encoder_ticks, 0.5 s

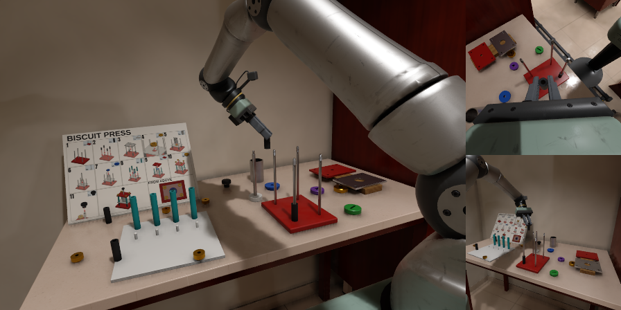R joints -18 43 -15 72 -23 93 -50, 582 -29 249, -35 -57 -74, -85 52 0, 16. Torso joints 518. Base. Camera -114 316 387, 92 -31 -24, -34 -94 -6
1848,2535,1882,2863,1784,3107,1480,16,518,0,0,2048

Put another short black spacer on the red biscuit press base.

1879,2552,1878,2838,1776,3098,1451,0,518,0,0,2048
